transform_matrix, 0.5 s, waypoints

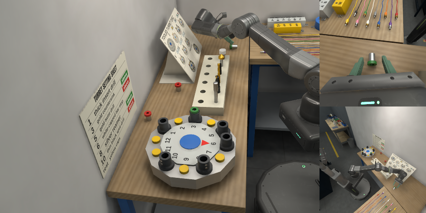R 204 -697 63, -67 11 -73, 16 99 0, 52. Base. Camera 781 919 895, -5 -80 -60, -98 16 -13
matrix: -0.723 0.159 -0.673 0.204 0.117 0.987 0.109 -0.697 0.681 0.000 -0.732 0.063; gripper: 0.052
base: 0.000 0.000 0.000

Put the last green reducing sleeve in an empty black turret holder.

matrix: -0.718 0.190 -0.670 0.202 0.137 0.982 0.132 -0.702 0.682 0.003 -0.731 0.025
